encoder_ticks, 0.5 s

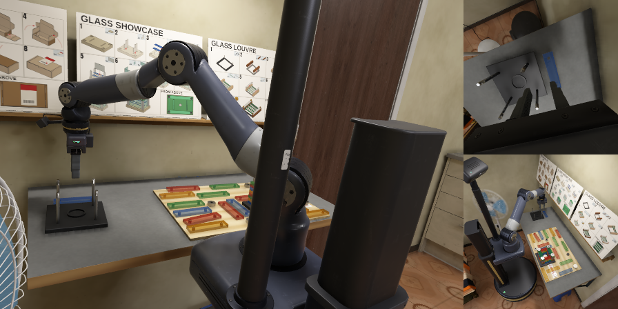R joints -39 55 50 -2 72 134, 537 377 119, 4 0 -100, 100 -7 4, 40. Torso joints 526. Base. Camera -428 488 463, 80 -54 -26, -52 -84 14
1606,2679,2619,2029,2871,3567,40,526,0,0,2048

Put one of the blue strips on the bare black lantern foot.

1634,2783,2566,2017,2800,3538,40,527,0,0,2048
